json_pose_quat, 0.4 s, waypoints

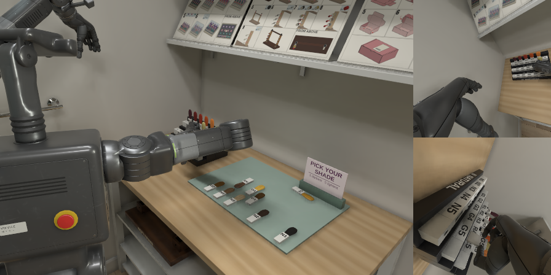R 548 -583 122, 37 -90 -22, 93 38 3, 10, tips 18 29 107, 18 64 108, 7 45 62, -10 43 56, -22 42 51. L 512 -123 508, 7 -4 -100, -86 50 -8, 96, tips 15 12 123, 21 -106 124, 4 -106 125, -13 -107 122, -28 -104 102. Base. Camera -660 -179 650, 87 -30 -39, -31 -95 3
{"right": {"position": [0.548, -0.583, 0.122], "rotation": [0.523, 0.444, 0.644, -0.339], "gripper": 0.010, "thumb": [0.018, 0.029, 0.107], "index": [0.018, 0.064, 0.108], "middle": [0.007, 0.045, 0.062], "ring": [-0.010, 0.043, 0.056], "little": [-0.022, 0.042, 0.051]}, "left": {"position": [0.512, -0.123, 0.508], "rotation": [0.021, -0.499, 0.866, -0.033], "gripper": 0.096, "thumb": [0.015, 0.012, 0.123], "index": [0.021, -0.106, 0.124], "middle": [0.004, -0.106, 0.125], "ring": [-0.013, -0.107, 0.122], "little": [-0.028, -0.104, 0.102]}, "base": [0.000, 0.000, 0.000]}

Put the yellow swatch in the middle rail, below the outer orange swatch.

{"right": {"position": [0.549, -0.583, 0.115], "rotation": [0.526, 0.447, 0.641, -0.336], "gripper": 0.000, "thumb": [0.018, 0.035, 0.104], "index": [0.019, 0.056, 0.105], "ring": [-0.010, 0.044, 0.055], "little": [-0.021, 0.042, 0.051]}}
